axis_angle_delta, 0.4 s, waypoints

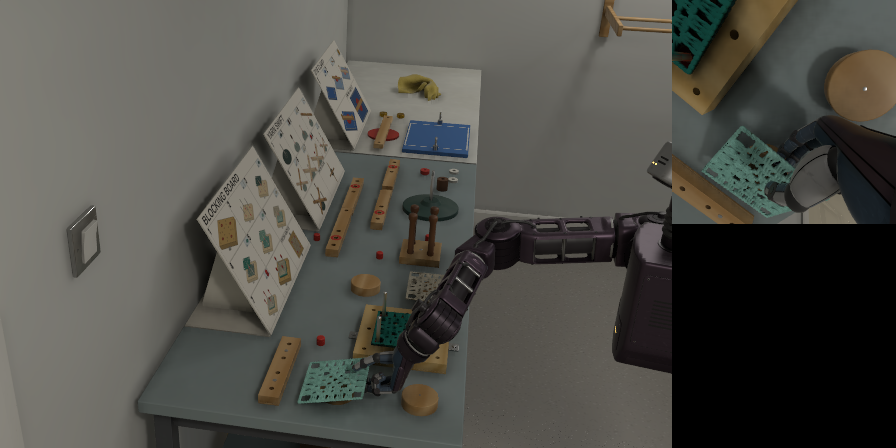R 562 177 51, 94 17 -31, -30 -5 -95, 18, tips 13 24 104, 20 55 105, 5 55 105, -8 34 55, -17 33 50. Base. Camera 203 1383 991, 29 -85 -44, -94 -34 3

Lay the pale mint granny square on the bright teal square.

position: 0.0 0.0 0.2; rotation: -0.25 0.97 0.03 0.6; gripper: 0.4; thumb: 0.0 0.6 0.1; index: 0.0 -0.9 0.0; middle: 0.0 -0.9 0.0; ring: 0.0 0.0 -0.1; little: 0.0 0.0 0.0
base: 0.0 0.0 0.0
